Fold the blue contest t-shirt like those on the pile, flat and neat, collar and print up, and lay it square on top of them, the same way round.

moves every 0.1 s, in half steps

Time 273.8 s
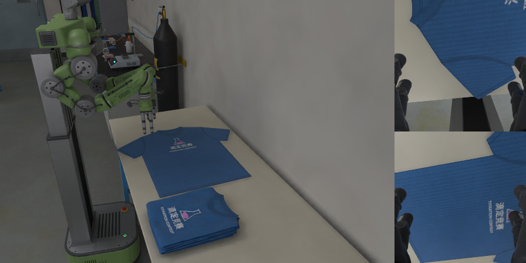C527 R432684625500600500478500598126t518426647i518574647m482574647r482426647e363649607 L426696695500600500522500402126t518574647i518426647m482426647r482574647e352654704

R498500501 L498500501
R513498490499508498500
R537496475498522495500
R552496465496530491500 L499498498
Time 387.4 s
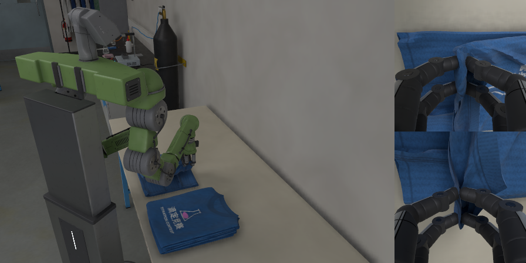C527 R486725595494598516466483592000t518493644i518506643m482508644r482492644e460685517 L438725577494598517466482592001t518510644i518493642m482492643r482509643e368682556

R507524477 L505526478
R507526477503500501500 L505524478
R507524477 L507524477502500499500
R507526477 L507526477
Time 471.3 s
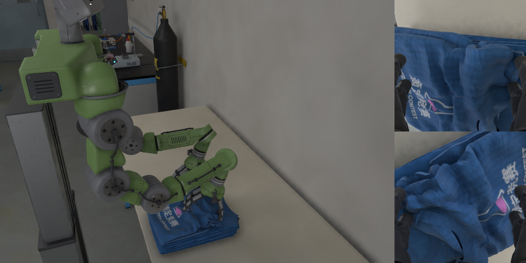C527 R504716496466594500406466499126t519426647i518574646m482574647r482426647e462661452 L487716539468594488588534533126t519574647i518426646m482426646r482574647e431656533

R496508500 L497508499
R496510500 L497510499
R497510499e500496500 L497508499e500496500
R497510499 L497510497
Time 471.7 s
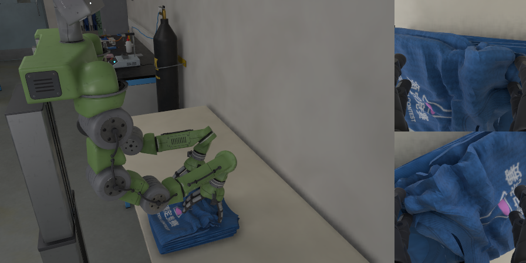C527 R503718496466594500406466499126t519426647i518574646m482574647r482426647e461661452 L487718538468594488588534533126t519574647i518426646m482426646r482574647e431656533

R496508500 L497508497
R496506500 L497506499
hold
hold
hold
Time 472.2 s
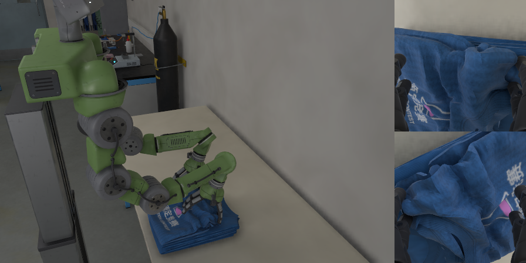C527 R503719497466594500406466499126t519426647i518574646m482574647r482426647e461661452 L487719538468594488588534533126t519574647i518426646m482426646r482574647e431657533

R499502498t499500500 L497502499
L497506499
R497502499
hold
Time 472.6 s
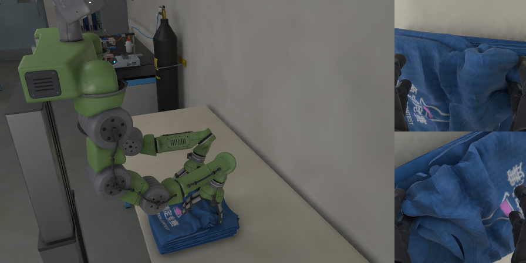C527 R503720496466594500406466499126t518426647i518574646m482574647r482426647e461661452 L487720538468594488588534532126t519574647i518426646m482426646r482574647e431657533

Rt501500500 Lt499500500
Rr500499499
hold
L497502499t500499499
L497504499
hold
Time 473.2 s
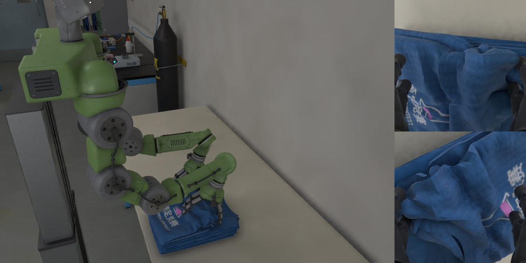C527 R503720496466594500406466499126t519426647i518574646m482574647r482426646e461661452 L487721538468594488588534533126t518574646i518426646m482426646r482574647e430657533

Rr500500501
hold
hold
Rr500501500 L500502500t500500501
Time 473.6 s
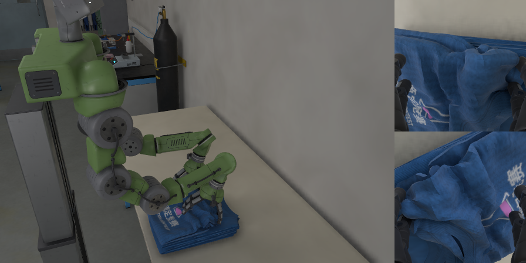C527 R503720496466594500406466499126t519426647i518574646m482574647r482425647e461661452 L487721538468594488588534533126t518574646i518426646m482426646r482574647e430657533

L499504498
L497504499
Lt500501500r500501499
hold
hold
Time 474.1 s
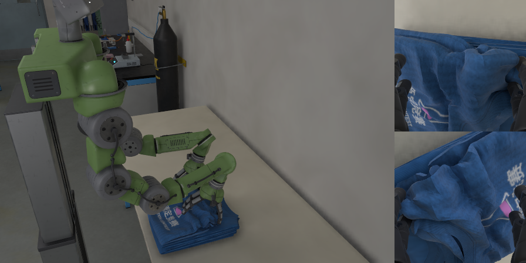C527 R503720496466594500406466499126t519426647i518574646m482574647r482426646e461661452 L487721538469594489589533533126t518573647i518426646m482426646r482574646e430658533

hold
Lr500501500
R504500498500498500500 L503502501
R510500498500494500500 L508502503
R513498499500492500500 L511502504t500502499
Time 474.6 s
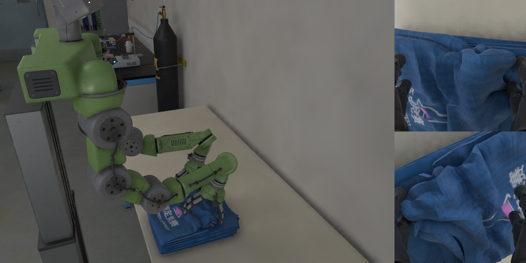C527 R505720496466594499406466497126t519426647i518574646m482574647r482426646e462661453 L488721539469594489588533533126t518573647i518426646m482426646r482572647e431658533

R513498501500492500500 L511502506r500503499
R513500501500494500500 L510502507r500504499
R513500499500494500500 L509502505r500505499
R510500498500494500500 L509500505t500499500
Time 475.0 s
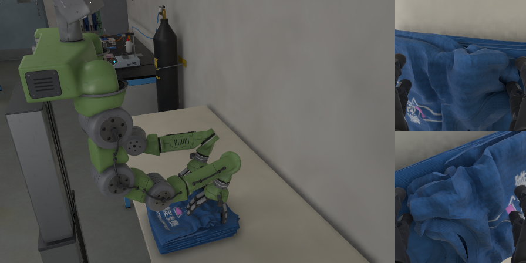C527 R507720496466594497406466493126t519426647i518574646m482574647r482426646e465660454 L490721540468594488588534533126t518575646i518426646m482426646r482572647e434657534

R511498500499494498500 L509500505r500505498
R511498500499492498500 L509500505
R511500500500492500500 L511500504
R513500499500494500500 L511500504r500504498
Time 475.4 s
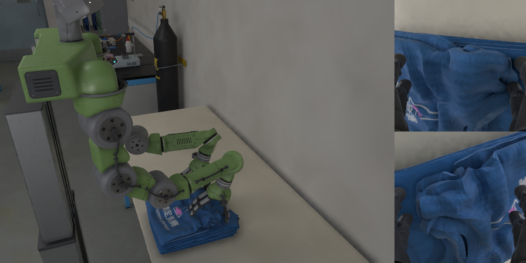C527 R510720496466594495407466487126t519426647i518574646m482574647r482426646e467658456 L493721541468594488588534532126t518574646i518426646m482426646r482574647e437657535

R513500499500494500500 L509500505
L505500502
hold
L497500499
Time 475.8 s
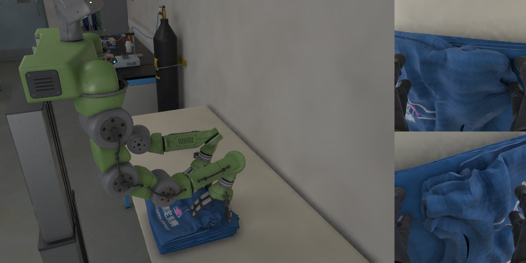C527 R512720496466594494407466485126t519426647i518574646m482574647r482426646e469658456 L494721542468594488588534532126t518574646i518426646m482426646r482575646e438656535

hold
Lr500502499
hold
R500498500 Lr500501499
hold
